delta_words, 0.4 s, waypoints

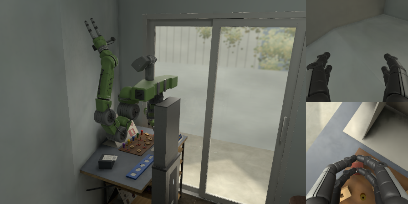R 57 1031 2390, 39 92 5, 13 0 -99, 0, tips 18 -7 146, 18 6 146, -18 9 147, -18 -9 147. L -353 -4 1485, -45 -68 58, 11 60 79, 126, tips 18 74 147, 18 -74 147, -18 -74 147, -18 74 147. Base. Camera 1099, 0 28 96, 100 -2 0

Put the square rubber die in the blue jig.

R left 37 up 66 near 41 cw 6 tipright 1t500502499i500497499m500494497r500507497 L right 0 tipaway 0i500500500m500500500r500500500 B500500500
